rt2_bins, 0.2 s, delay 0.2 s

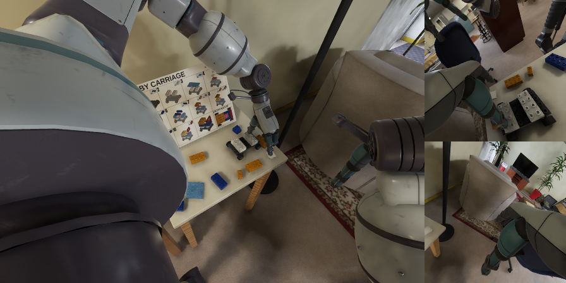R 597 73 1000, 0 0 -100, 100 0 0, 119, tips 21 -14 152, 30 130 154, 6 130 155. L 558 361 828, 1 0 -100, -2 100 0, 78, tips 21 5 154, 24 -124 155, 7 -61 119. Base. Head 58 53. Camera 146 63 1451, 31 51 -80, 85 -52 0

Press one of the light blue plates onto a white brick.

0 128 128 128 128 128 128 0 128 128 128 128 128 128 128 128 128 128 128 128 128 128 128 78 128 128 128 128 128 128 128 128 124 128 128 128 128 128
